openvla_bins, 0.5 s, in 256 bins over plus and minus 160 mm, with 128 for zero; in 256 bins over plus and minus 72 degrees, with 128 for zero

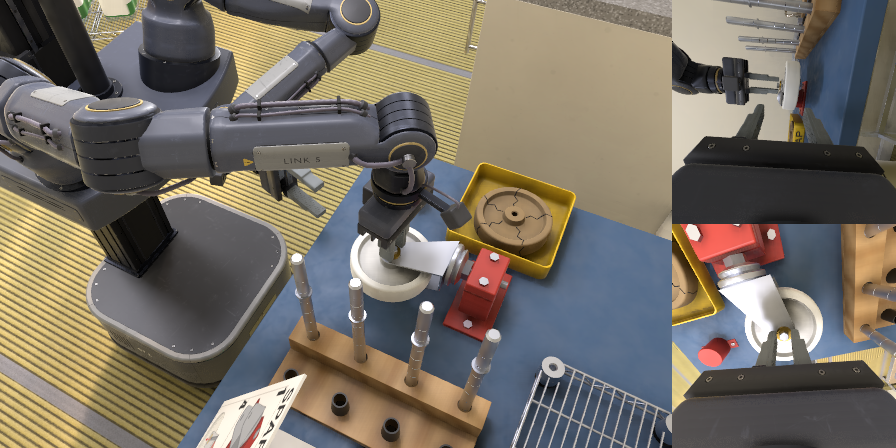R 82 31 807, 3 60 80, -61 64 -46, 20. L -32 -43 898, 70 56 -44, 3 60 80, 56. Base. Camera 778, -3 -60 -80

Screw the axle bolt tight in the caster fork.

128 128 128 128 131 130 0 128 128 128 128 128 128 129 128 128 128
